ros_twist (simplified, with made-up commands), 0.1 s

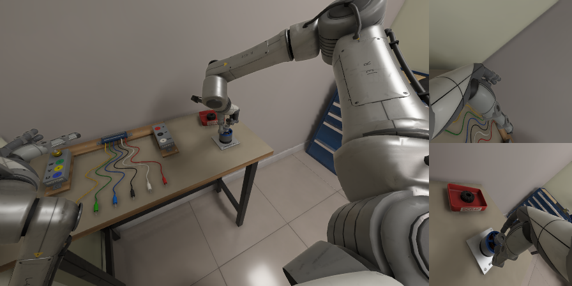R 634 -350 72, -1 -1 -100, 49 -87 0, 21, tips 16 25 122, 17 77 124, 7 47 80, -11 43 71. L 616 172 238, 81 -58 -8, -57 -81 15, 104, tips 9 10 133, 25 -112 135, 7 -113 135, -11 -113 131. Base. Head -27 41. Camera 130 -38 510, 67 -34 -66, -45 -89 0

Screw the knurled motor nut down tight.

right_twist: {linear: {x: -0.003, y: -0.005, z: -0.001}, angular: {x: -0.03, y: 0.00, z: 1.90}}
right_gripper: {position: 0.021}
right_thumb: {thumb_x: 0.000, thumb_y: 0.000, thumb_z: 0.000}
right_index: {index_x: 0.000, index_y: 0.000, index_z: 0.000}
right_middle: {middle_x: 0.000, middle_y: 0.000, middle_z: 0.000}
right_ring: {ring_x: 0.000, ring_y: 0.000, ring_z: 0.000}
left_twist: {linear: {x: 0.000, y: 0.000, z: 0.000}, angular: {x: 0.00, y: 0.00, z: 0.00}}
left_gripper: {position: 0.104}
left_thumb: {thumb_x: 0.000, thumb_y: 0.000, thumb_z: 0.000}
left_index: {index_x: 0.000, index_y: 0.000, index_z: 0.000}
left_middle: {middle_x: 0.000, middle_y: 0.000, middle_z: 0.000}
left_ring: {ring_x: 0.000, ring_y: 0.000, ring_z: 0.000}
cmd_vel: {linear: {x: 0.000, y: 0.000}, angular: {z: 0.00}}
head: {pan: 0.00, tilt: 0.00}
